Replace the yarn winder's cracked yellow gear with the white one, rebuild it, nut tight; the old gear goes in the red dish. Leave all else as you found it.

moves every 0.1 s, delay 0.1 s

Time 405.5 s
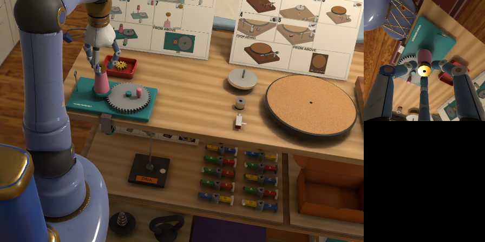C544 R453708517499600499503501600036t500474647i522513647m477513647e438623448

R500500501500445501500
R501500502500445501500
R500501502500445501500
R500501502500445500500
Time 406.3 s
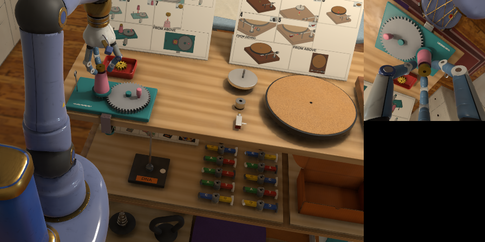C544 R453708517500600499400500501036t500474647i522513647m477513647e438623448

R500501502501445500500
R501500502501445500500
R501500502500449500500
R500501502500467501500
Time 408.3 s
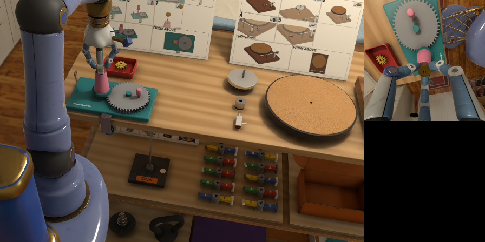C544 R453708517500600500414500449023t500481646i518509647m483511647e438623448

R501500502500554500500
R500500502499554500500
R500500502499554500500m511490494
R501500502499554499500i488496494
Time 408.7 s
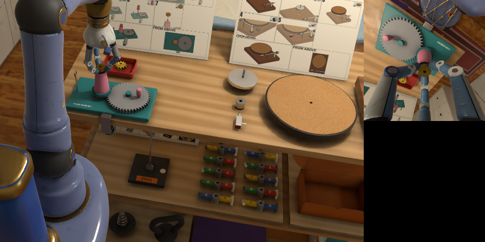C544 R453708517500600500403500524023t500481646i517509647m483511647e438623448

R501500502500554499500
R501500502500553500500
R501500502500553500500
R501500502499554500500
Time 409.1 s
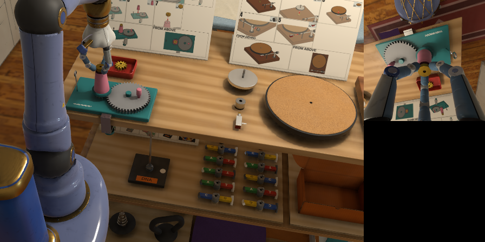C544 R453708517500600500447500585023t500481647i517509646m484510647e438623448

R501500502499554500500
R501501502499554500500
R501500502500554499500
R501500502500554499500
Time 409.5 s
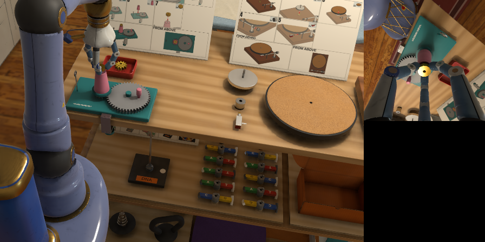C544 R453708517499600500531501595023t500481647i517509646m484510647e438623448

R501500502500554499500
R501500502499554500500
R501500502499554500500t500509496i488497496m509491495
R501501502500554500500
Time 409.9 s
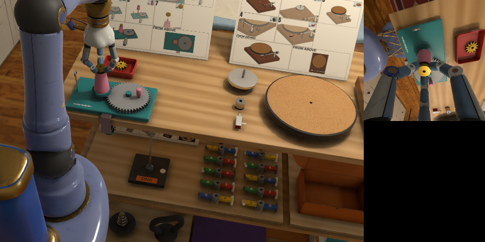C544 R453708517500600500584500554023t500480647i517509646m484509647e438623448

R501500502500554499500
R500500501499554499500
R500501502499554499500
R501501502500554499500
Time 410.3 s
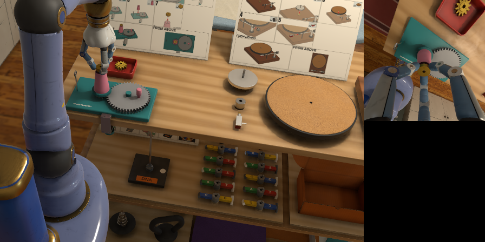C544 R453708517500600500598500480023t500480647i516510646m483509647e438623448

R501500502500553499500i490496495m511492494
R500500502500553500500
R500501502499554500500
R500501502499551500500i491495495
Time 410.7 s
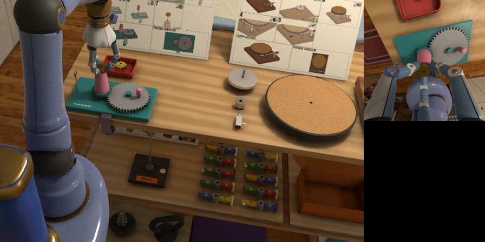C544 R453708517500600500556500417023t500481647i515510646m482509647e438623448

R501500502499532499500
R501500502500512499500
R501500502500502500500t500508497i492496497m510492495
Rt500506497i494497497m508493496
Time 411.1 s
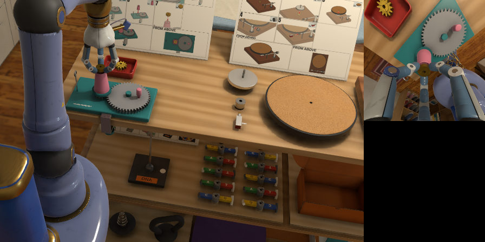C544 R453708517500600500511500401023t500481646i516510646m483509647e437623448

hold
Rt500505498i495497498m506495497
R501501502500499500500t500502499i498499499m502498499
R500501502500497500500t500499500i500501500m499500500
R500500502500493500500t500499500i501501500m499500500
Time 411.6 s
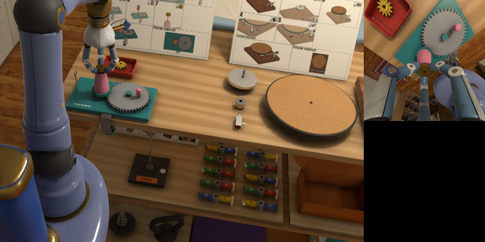C544 R453708517500600500512500401024t500480646i516510646m482510647e437623448

R500500502500486500500t500498500i502501500m499501500
R501501502500470500500t500498500i502501500m498501500
R501501502500455500500t500495500i505502500m495503499
R500501502500447501500t500496500m496503499
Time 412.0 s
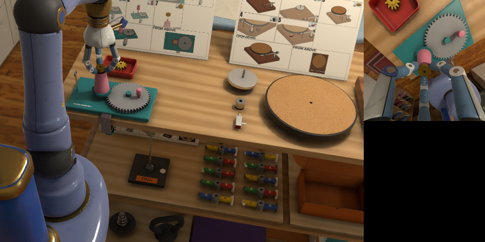C544 R453708517500600500535500406028t500478647i518512646m480511648e437623448

R500500502500445501500i503501500m498502499
R500500502500445501500m500501500
R501501502501445501500
R501501502501445501500
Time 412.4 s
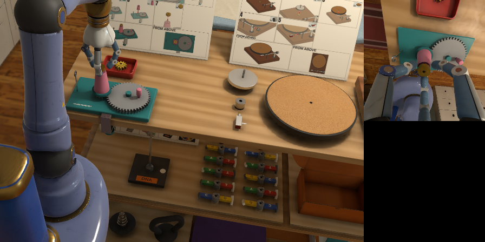C544 R453708517500600500590500457036t500474647i522513646m477513647e438623448

R500500502500445501500
R500500502500445500500
R501501502500445500500
R501501501500445501500
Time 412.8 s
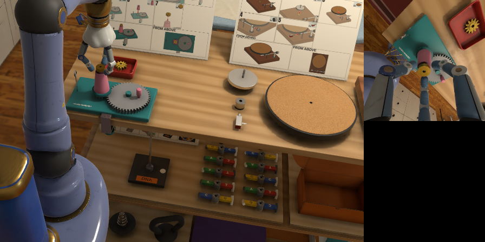C544 R453708517500600500594500535036t500474647i522513646m477513647e438623448

R500501502500445501500
R500501502500445501500
R500500502500445501500
R501500502500445501500
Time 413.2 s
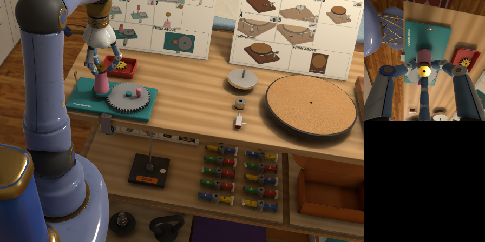C544 R453708517500600500541500591036t500474647i522513646m477513647e438623448

R501501502500445500500
R500501502501445500500
R500500502500445501500
R501500502500445501500
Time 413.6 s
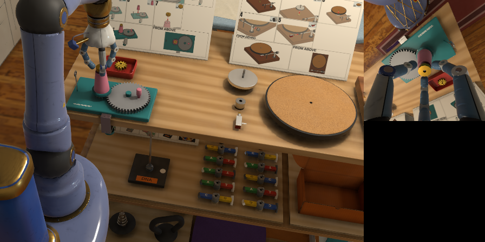C544 R453708517500600500463500593036t500474647i522513646m477513647e439623448

R501501502500445500500
R500501501501445500500
R500500501500445501500
R500500502500445501500
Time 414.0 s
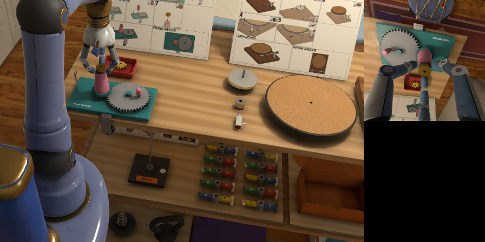C544 R453708517500600500408500539036t500474647i522513646m477513647e439623448

R500501503500445500500
R501501502501445500500
R501501502500445501500
R500500502500445501500
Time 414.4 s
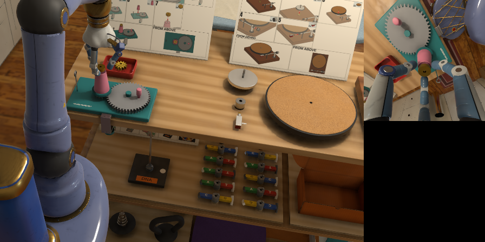C544 R453708517500600500408500462036t500474647i522513646m477513647e439623448

R500500502500449500500
R501500501501467500500
hold
R500501502500498500500
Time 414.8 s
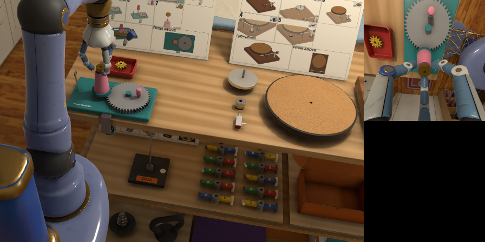C544 R453708517500600500452500413036t500474647i522513646m477513647e439623448

R500501502
Rt500503500i498499500m503498500
Rt500505500i496497500m505497500
R500501502500501500500t500505500
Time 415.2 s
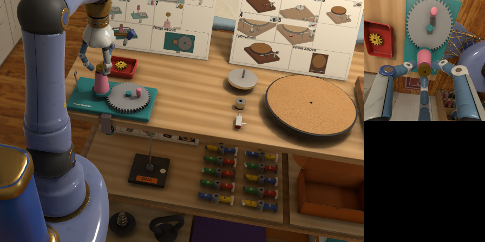C544 R453708517500600500453500412035t500474647i522513646m478513647e439623448

R500501502500502500500t500505500i496497500m505497500
R500500502500502500500t500505500i496498500m505497500
R501500502500503500500t500505500i496498500m501499500
R501501502500505500500t500502499i497499499m504498498
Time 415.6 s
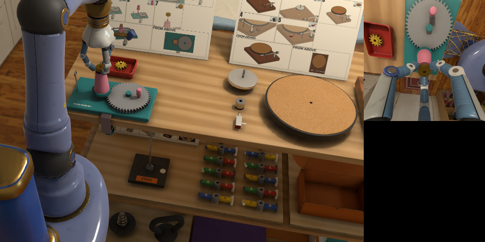C544 R453708517500600500452500413025t500480647i518510647m482510647e439623448

R501501502499513500500t500505497i493496496m508495495
R500501502499524500500t500507496i490494495m511493494
R500500502500537500500t500506497i492496496m508494496
R501500502500548500500m508494496
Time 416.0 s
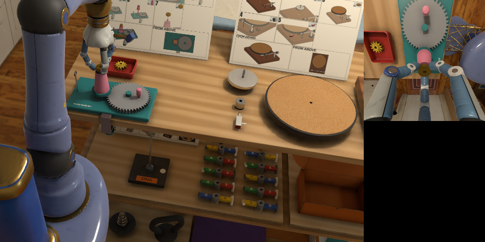C544 R453708517500600499436500423023t500481646i517509646m484511646e439623448

R501500502499553499500t500507497i490496495m509493495
R501500502499554499500t500508497i489496495m510492495
R501500502500554499500
R500500502500554500500
